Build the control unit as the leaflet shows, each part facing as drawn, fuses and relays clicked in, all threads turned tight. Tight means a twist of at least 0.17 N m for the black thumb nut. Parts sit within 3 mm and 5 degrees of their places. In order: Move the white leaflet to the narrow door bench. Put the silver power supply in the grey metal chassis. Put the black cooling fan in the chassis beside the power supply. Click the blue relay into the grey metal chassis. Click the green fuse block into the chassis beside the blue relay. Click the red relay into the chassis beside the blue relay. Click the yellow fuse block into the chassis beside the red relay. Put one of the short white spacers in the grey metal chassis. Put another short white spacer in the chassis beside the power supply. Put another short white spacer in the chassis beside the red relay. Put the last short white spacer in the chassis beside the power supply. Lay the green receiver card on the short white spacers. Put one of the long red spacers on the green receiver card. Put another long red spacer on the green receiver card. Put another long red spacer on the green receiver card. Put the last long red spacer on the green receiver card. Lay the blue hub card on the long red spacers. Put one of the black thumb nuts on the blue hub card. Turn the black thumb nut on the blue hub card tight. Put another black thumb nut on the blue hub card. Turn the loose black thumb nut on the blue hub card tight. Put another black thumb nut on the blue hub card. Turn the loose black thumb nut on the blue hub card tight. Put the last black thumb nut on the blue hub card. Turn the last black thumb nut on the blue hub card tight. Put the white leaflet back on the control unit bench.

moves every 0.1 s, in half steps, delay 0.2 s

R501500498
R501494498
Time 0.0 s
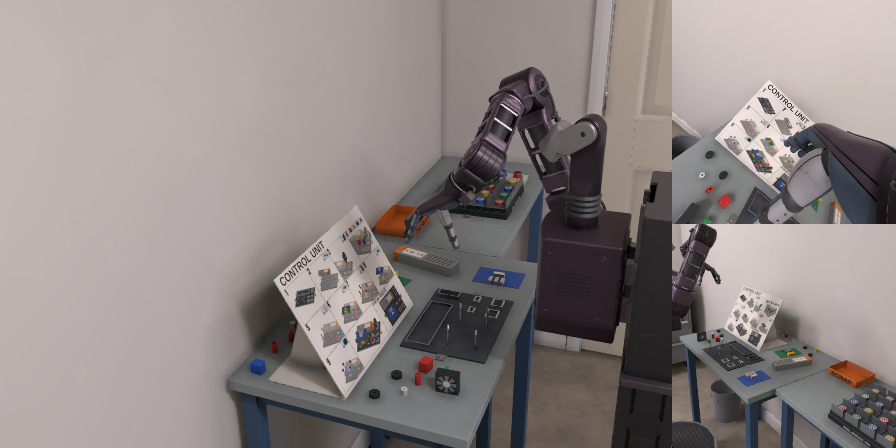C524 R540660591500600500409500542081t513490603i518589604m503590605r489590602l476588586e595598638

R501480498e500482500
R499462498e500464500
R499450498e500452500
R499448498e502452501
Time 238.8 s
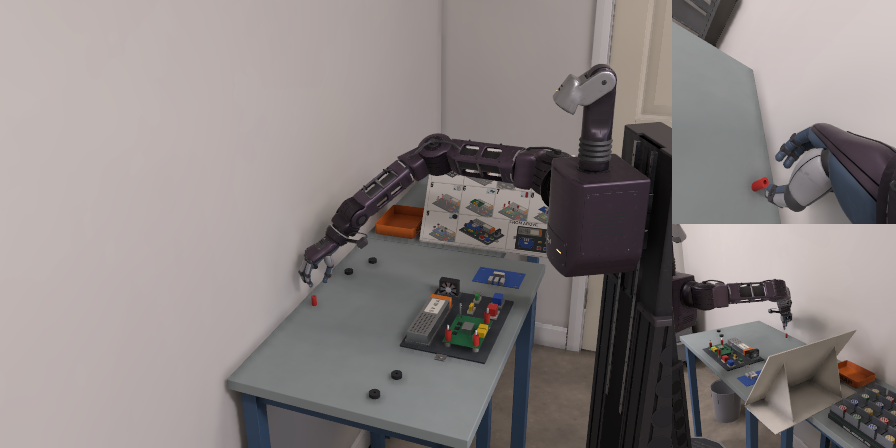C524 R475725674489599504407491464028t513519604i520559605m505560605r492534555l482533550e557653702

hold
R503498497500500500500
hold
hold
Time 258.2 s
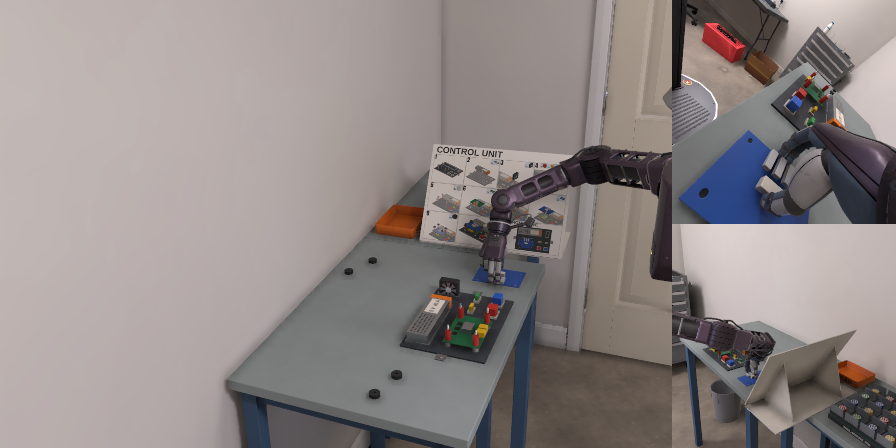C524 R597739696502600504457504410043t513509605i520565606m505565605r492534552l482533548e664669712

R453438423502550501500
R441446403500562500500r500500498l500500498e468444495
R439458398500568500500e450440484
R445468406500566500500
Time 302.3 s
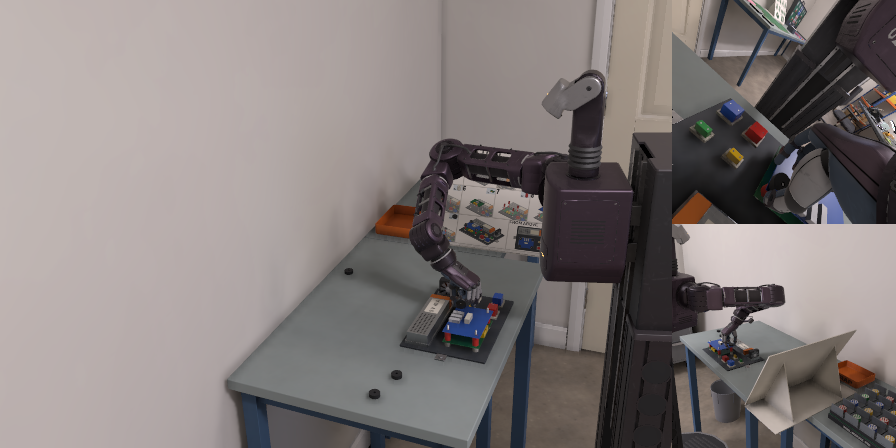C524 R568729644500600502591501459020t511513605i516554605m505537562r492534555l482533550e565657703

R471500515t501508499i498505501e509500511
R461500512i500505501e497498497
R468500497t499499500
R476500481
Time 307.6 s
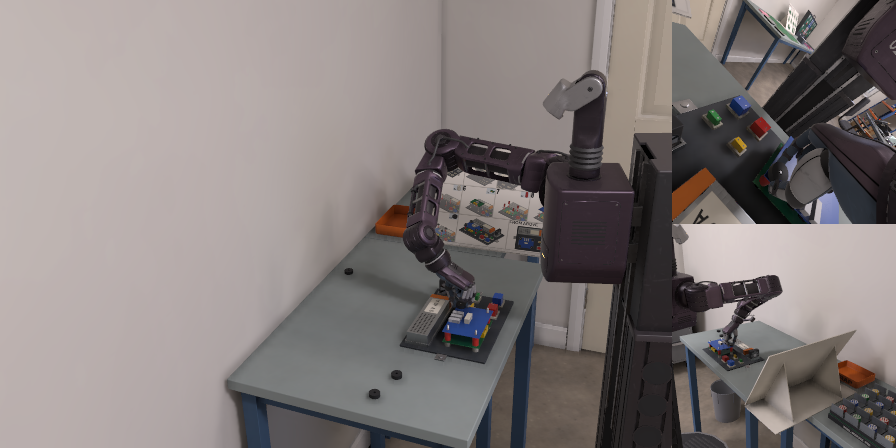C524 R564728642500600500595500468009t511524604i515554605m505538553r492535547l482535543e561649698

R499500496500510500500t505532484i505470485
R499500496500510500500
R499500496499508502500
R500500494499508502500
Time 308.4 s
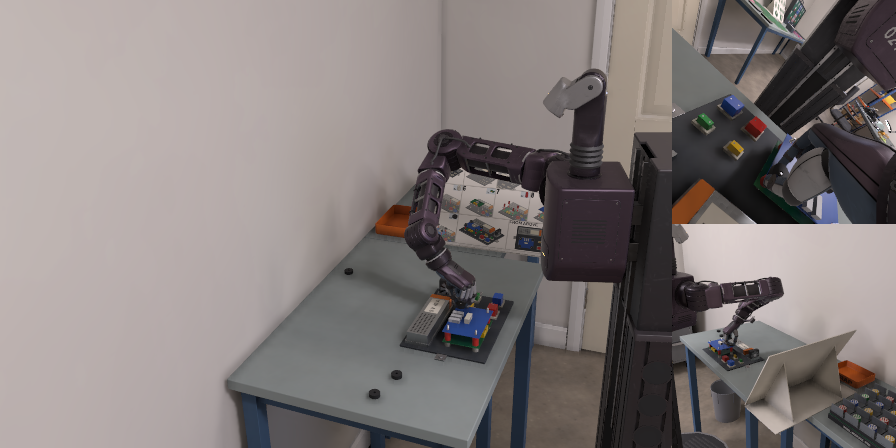C524 R564728643500600500590500457007t519526604i513553604m505538553r491536547l482535543e563650701

R499500496499510502500
R497500495500508500500
R497500495500510500500
R497500495500516500500t501532484i506471485
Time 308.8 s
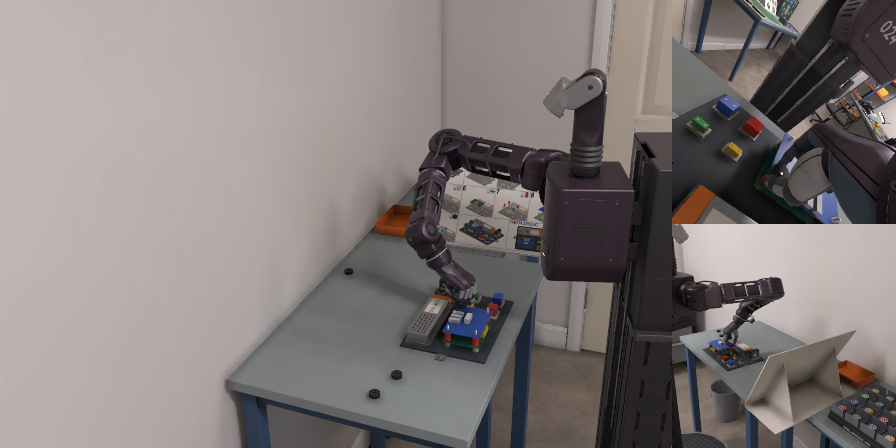C524 R564728643500600500588500452007t518526604i513554604m505538553r491536547l482535543e564650702

R497500495499522502500
R497500495499518502500
R498500493499514502500
R498500493500510500500
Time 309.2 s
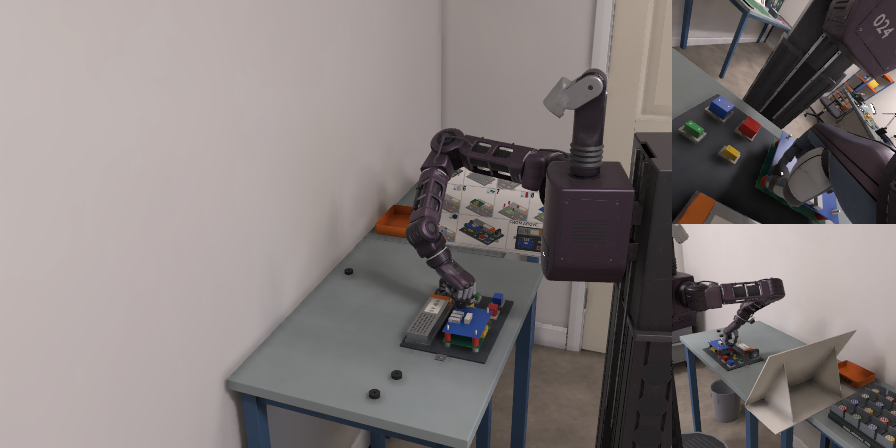C524 R564728643500600500583500444007t517526604i513554605m505538553r491536547l482535543e566650704

R498500493500510500500
R498500493499510502500t502532484i506470484
R498500493499510502500
R498500493499510502500
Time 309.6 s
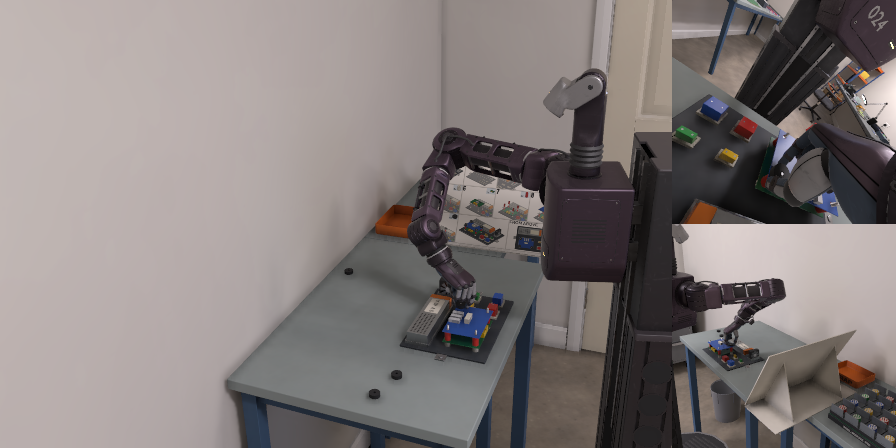C524 R564728643501600500578500438008t516525604i513554605m505538553r491536547l482535543e567650705

R496500493500510500500
R496500493500510500500
R496500493500510500500
R496500493499510502500
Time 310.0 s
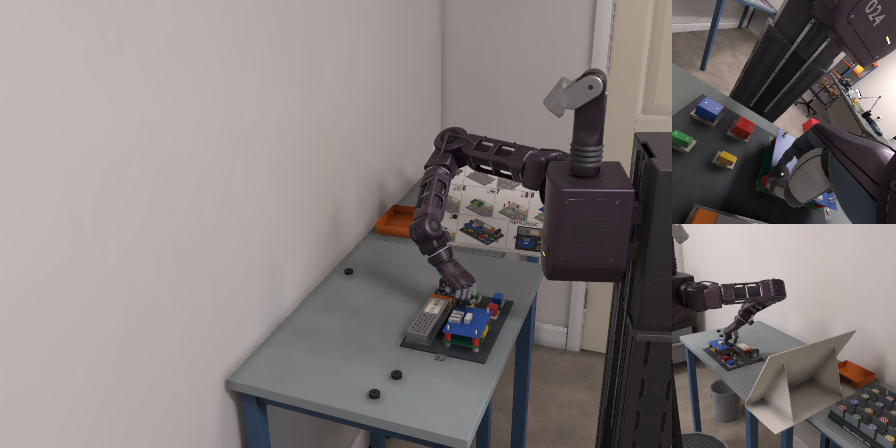C524 R564728643500600500574500433008t515525604i514553604m505538553r491536547l482535543e568650707

R496500493499510502500
R496500493499516502500e515512514
R495500495500522500500
R495500495500526500500
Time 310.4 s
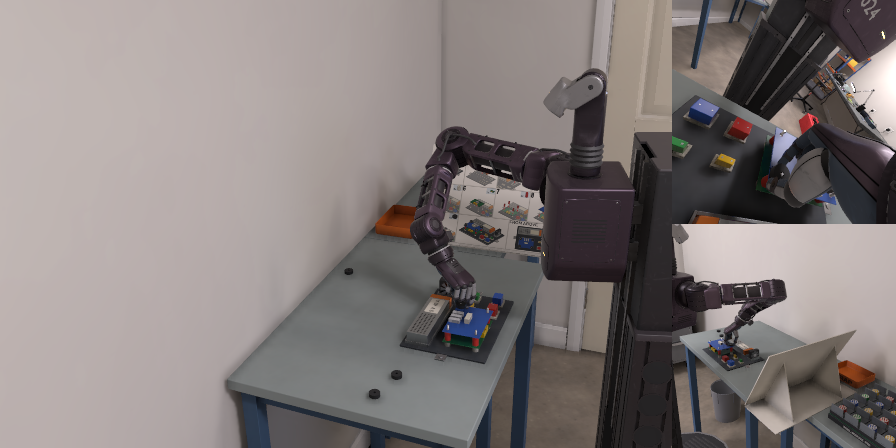C524 R564728643500600500570500429008t515525604i514553604m505538553r491536547l482535543e569650708

R496500493499526502500
R496500493499526502500
R494500492499526502500
R493500494500522500500
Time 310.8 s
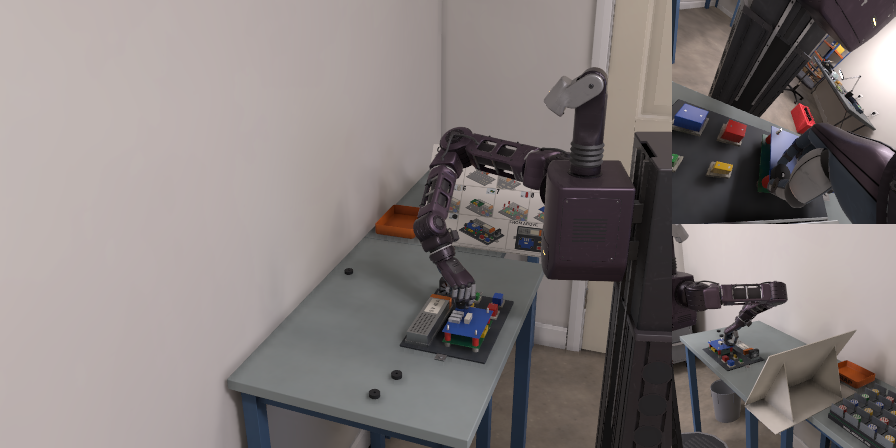C524 R565728643500600500559500419008t512525604i514553604m505538553r491536547l482535543e573652711

R493500494500516500500
R493500494499510502500t507534483i505472485
R493500494499510502500e509506506
R491500494499510502500e512512509
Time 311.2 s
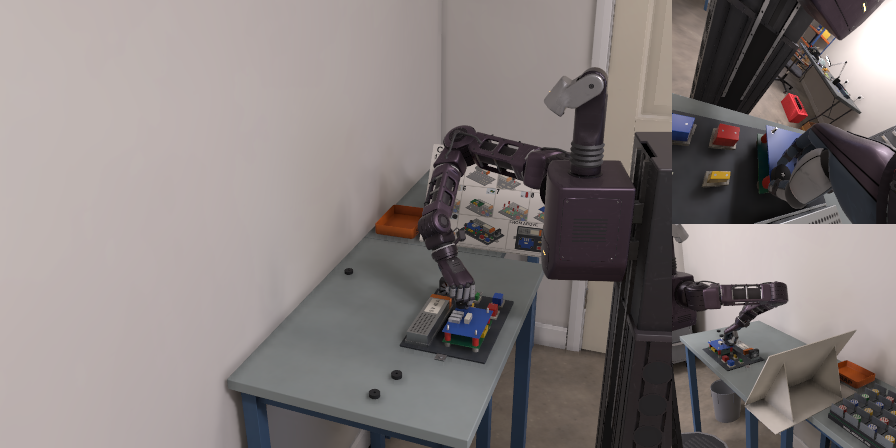C524 R565728643501600500547500412008t511524604i514553604m505538553r491536547l482535543e575652713

R491500494500512500500e510512509
R491500494499516502500
R491500494499520502500
R491500494499520502500
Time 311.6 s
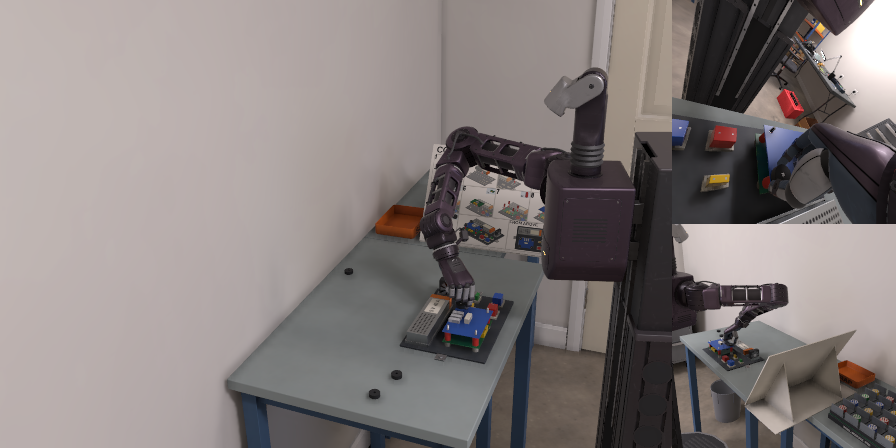C524 R565728643501600500542500409008t511525604i514553604m505538553r491536547l482535543e577653714

R493500494500514500500t509534483
R495500496500510500500e510504509
R497500497500510500500e510506509
R497500497499510502500e511508507
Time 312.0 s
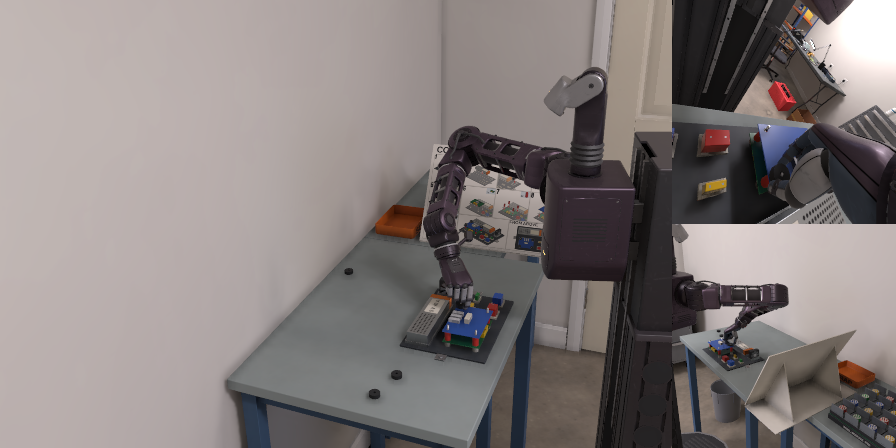C524 R564728643500600500531500405009t512524604i514553604m505538553r491536547l482535543e579653716

R495500496499510502500
R495500496500516500500
R495500496500522500500
R497500497500526500500
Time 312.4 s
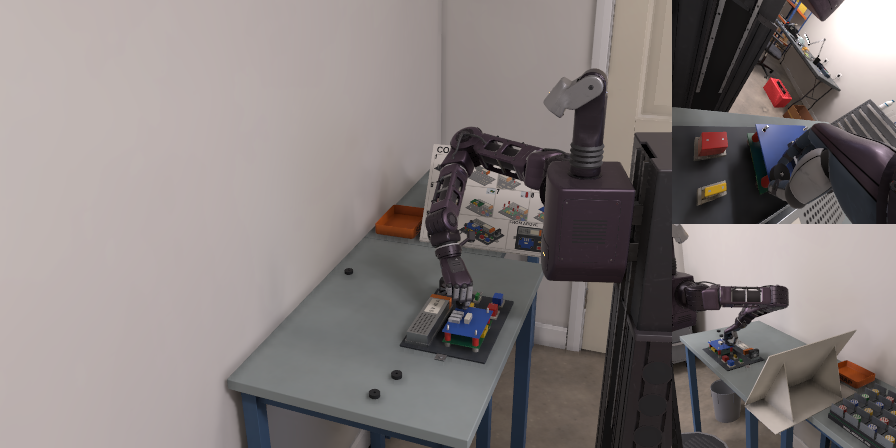C524 R564728643500600500526500403008t511524604i514553604m505538553r491536547l482535543e581654717

R495500496499526502500t511534483i505472486
R495500496499520502500
R495500496500514500500
R495500496502510501500
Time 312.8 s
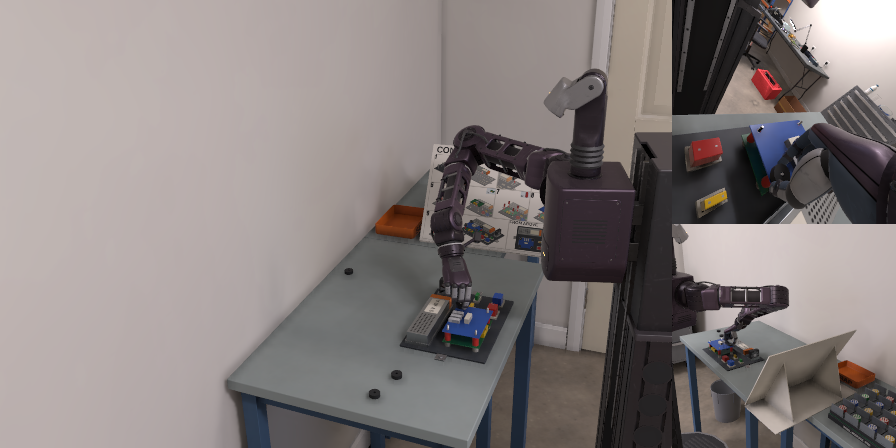C524 R564728643500600500511500401008t510524604i514553604m505538553r491536547l482535543e583653718

R495500496502510501500
R497500497500510500500t513534483
R497500497500510500500
R499500498500500500500
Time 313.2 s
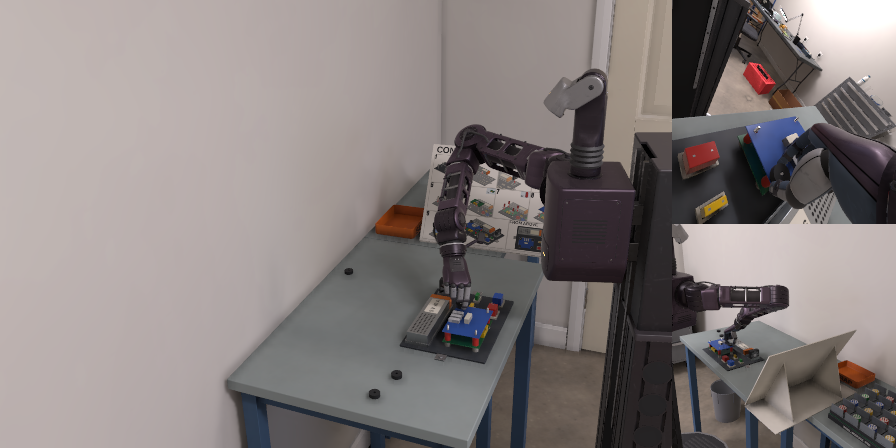C524 R564728642500600500504500400008t510524604i514553604m505538553r491536547l482535543e584653719

hold
Rt514534482
hold
hold
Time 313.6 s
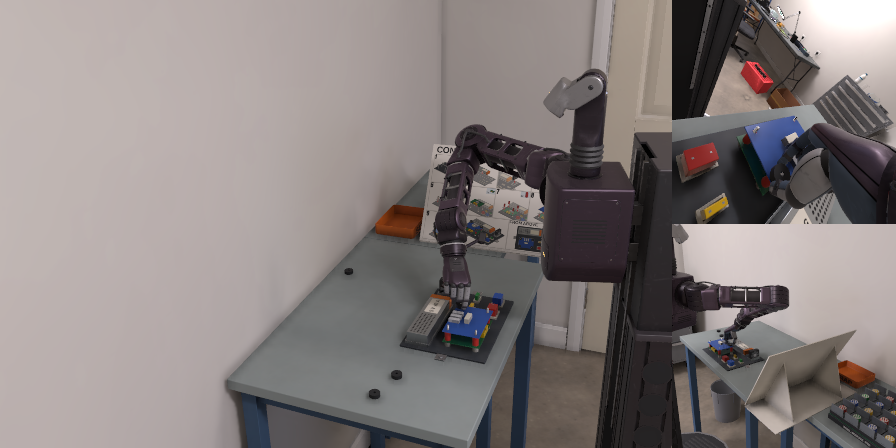C524 R564728643500600500502500400008t510524604i514553604m505538553r491536547l482535543e584653719

Rt512530486i504475489
Rt505514496i500489496
Rt500499500i501501500
Rt500497500i501503500
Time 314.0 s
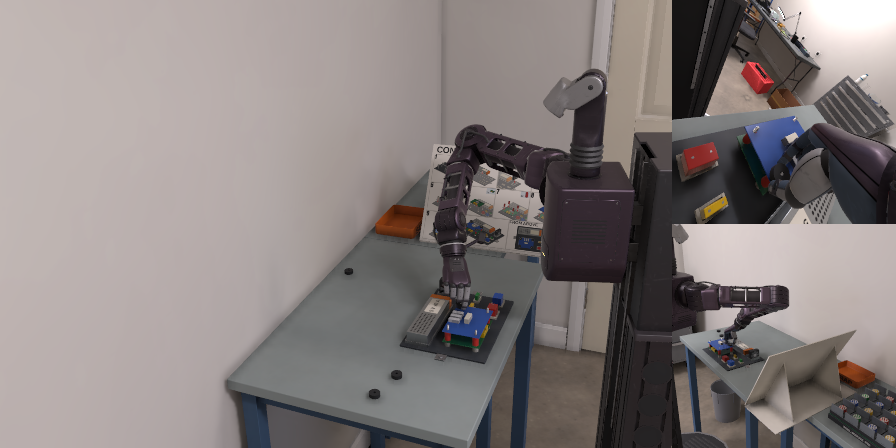C524 R564728642500600500503500400009t511524604i514553604m505538553r491536547l482535543e584653719

Rt501496499i501504500
hold
Rt500498500i500503501
hold
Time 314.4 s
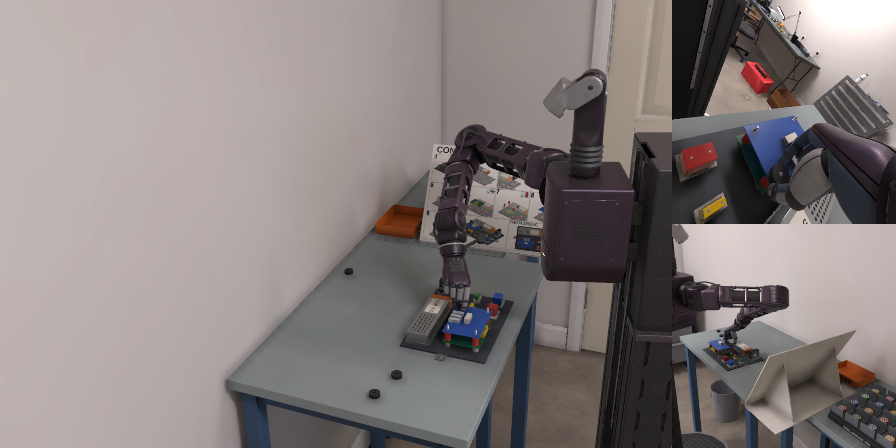C524 R564728642500600500502500400014t511521604i514556604m505538553r491536547l482535543e584653719

hold
hold
R501482498t500494500i500507500m500500501r500499501l500500501e512502508
R496462505500506500500t501494500i499511500m500499505r500499504e527498514
R473450532500518500500i499507500m500500505r500499503l500498504
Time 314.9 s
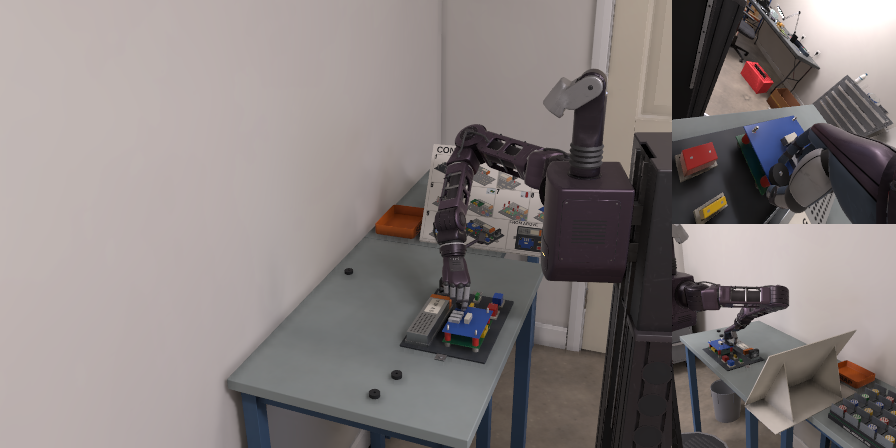C524 R564728642500600500502500400016t511519604i514557605m505538553r491536547l482535543e584653719

R446454562502532501500t502498500i499501500m500500505r500499506l500499503
R423472585502544501500m500500505l501499504
R412490594500552500500l501499503
R409502599500556500500t500501500r500500502
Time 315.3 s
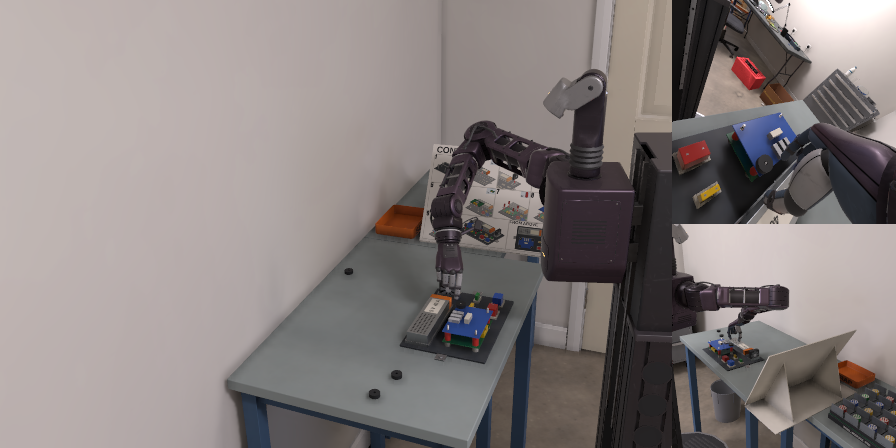C524 R559720648500600500491500400026t512513604i513566605m505537558r491534551l481534546e592651723

R409506599502560501500
R409508599502564501500l500500501e508498502
R409508599501566502500e498494499
R407506599501566502500e488496497
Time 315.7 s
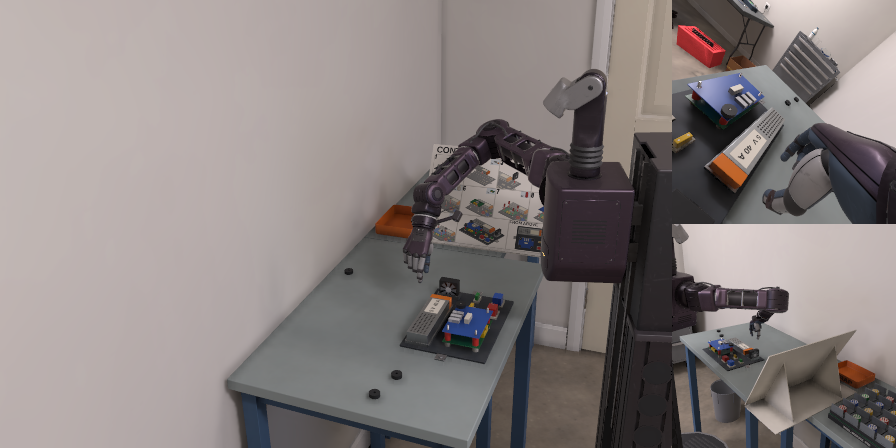C524 R541719668501600500455500411025t513513604i513565605m505537562r491534555l482533549e599652726

R407508599501566502500e475498491
R407508599502566501500e462494486
R409508599502564501500
R411510598502558501500
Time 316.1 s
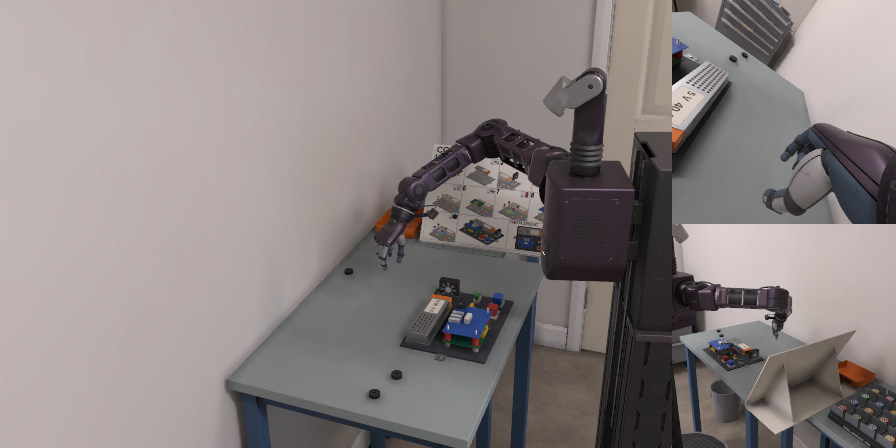C524 R523721688500600499421500439025t513514604i513565605m505537562r491534556l482533550e597651725

R414516593501550502500
R427526576503540503500
R442532559504532501500
R463534536502522501500
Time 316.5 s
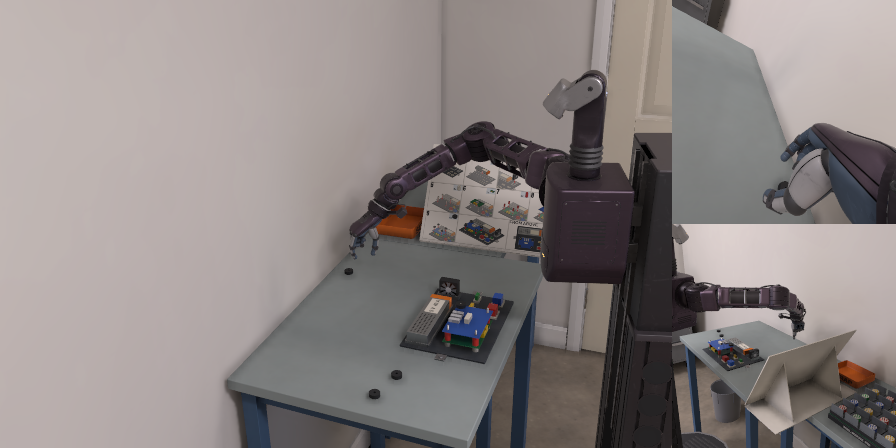C524 R505723707501600499403500475025t513514604i513565605m505537562r491534556l482533550e588653721

R483532516502512501500
R495522503
R501508498502502501500
hold
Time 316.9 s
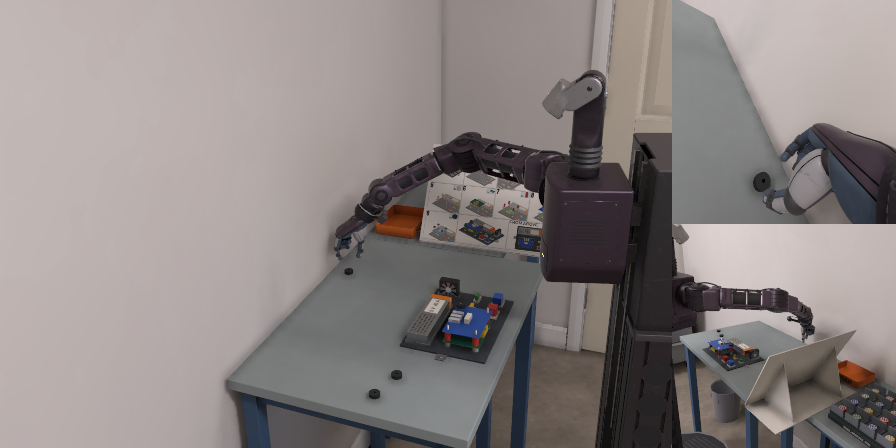C524 R497729716501600500400501491025t513514604i513565605m505537562r491534556l482533550e580658717

hold
hold
hold
hold
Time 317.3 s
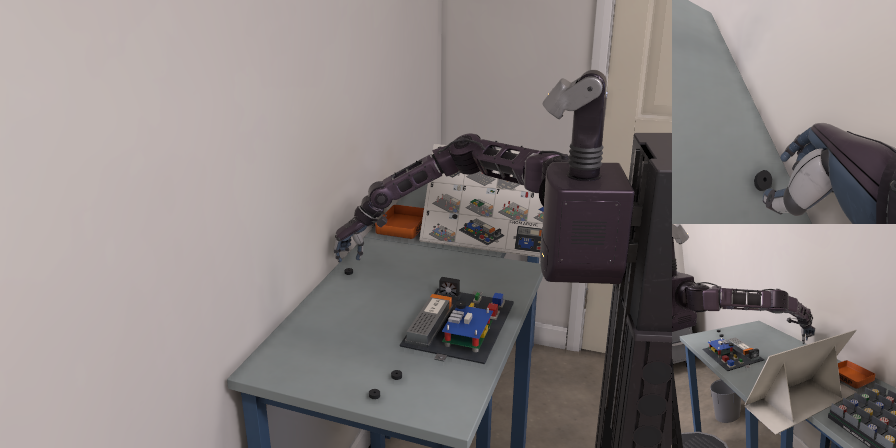C524 R497730716500600500400500492025t513514604i513565605m505537562r491534556l482533550e580658716

R501496498
hold
hold
R501498496
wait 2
R501508498
R501520498
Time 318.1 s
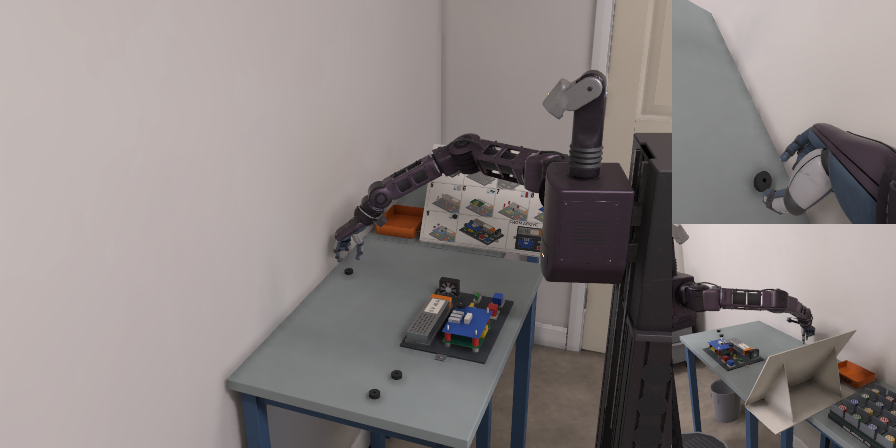C524 R497730716500600500400500492025t513514604i513565605m505537562r491534556l482533550e580658716

R500536500
R500544500e489528489
R502540501e491524489
R502526499
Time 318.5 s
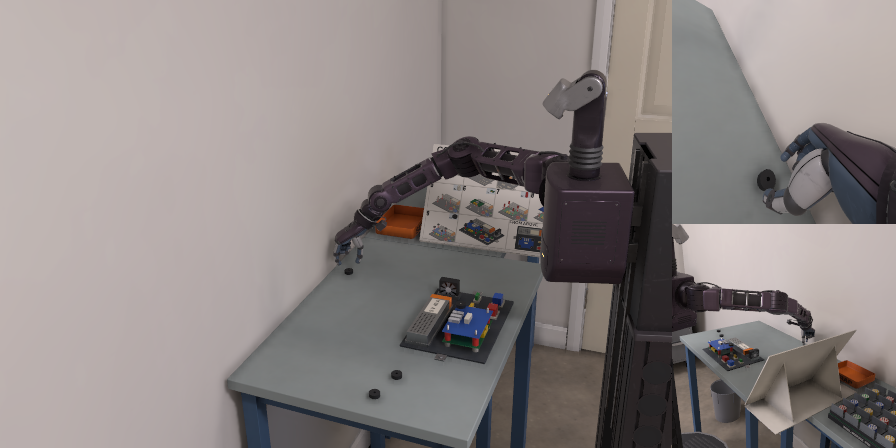C524 R496734716501600500400501492025t513514604i513565605m505537562r491534556l482533550e579661715

R502512499
hold
R501498498
hold
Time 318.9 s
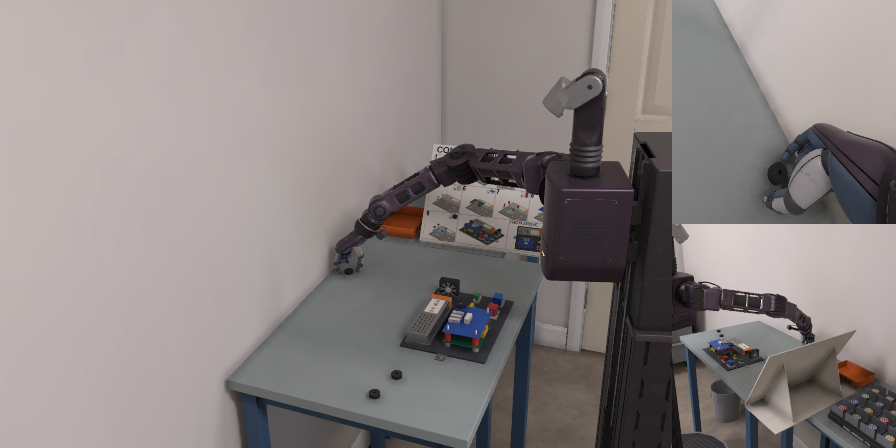C524 R496740717501600500400501492025t513514604i513565605m505537562r491534556l482533550e577665714

hold
Rt500504500i500496500
hold
Ri500496500
Rt500504500i500496500
Ri500496500
Ri500496500
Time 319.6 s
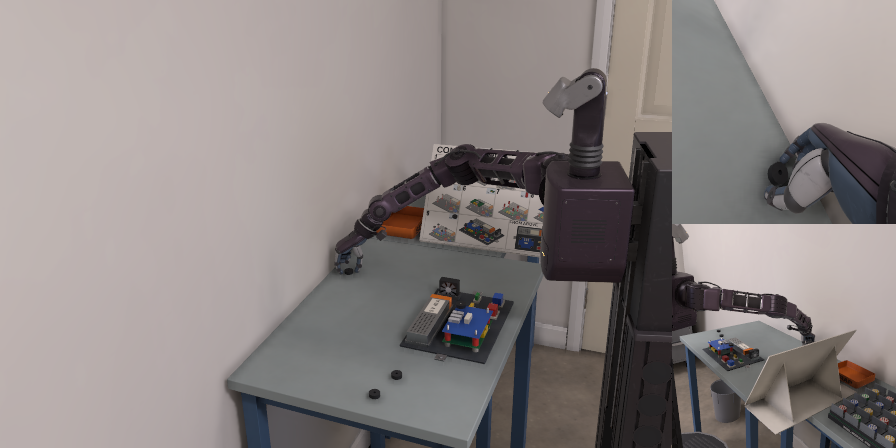C524 R496740717500600500400500492019t513517604i513561605m505537562r491534556l482533550e577665714

Rt500503500i500496500
Ri500496500
Rt500503500i500496500
Rt500503500i500495500
Rt500501500i500497499
